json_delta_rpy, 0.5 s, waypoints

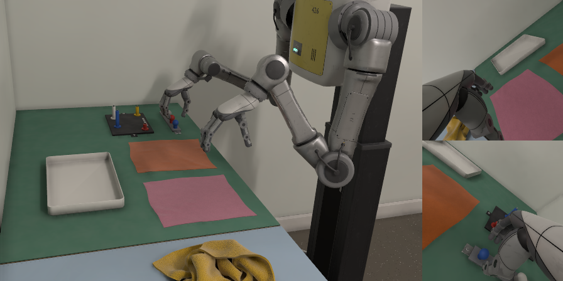R 430 -406 865, 0 0 -100, 100 0 0, 45, tips 14 20 134, 25 81 135, 6 81 135, -11 81 131. L 445 198 990, 0 0 -100, -100 0 0, 104, tips 9 10 133, 25 -112 135, 6 -113 135, -11 -113 131. Base. Camera 880 1317 1477, -31 -88 -37, -95 31 5

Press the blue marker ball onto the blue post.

{"right": {"position": {"x": -0.4, "y": 0.7, "z": -26.0}, "rotation": {"roll": 0.0, "pitch": -0.1, "yaw": 0.0}, "grip": 0.28, "thumb": {"thumb_x": 1.6, "thumb_y": 6.8, "thumb_z": 0.0}, "index": {"index_x": 0.0, "index_y": -9.9, "index_z": 0.0}, "middle": {"middle_x": 0.0, "middle_y": -10.1, "middle_z": 0.0}, "ring": {"ring_x": 0.0, "ring_y": -10.0, "ring_z": 0.0}}, "left": {"position": {"x": 0.3, "y": 0.6, "z": -0.3}, "rotation": {"roll": 0.1, "pitch": 0.0, "yaw": 0.0}}, "base": {"forward": 0.1, "left": 0.3, "turn_left": 0.0}}
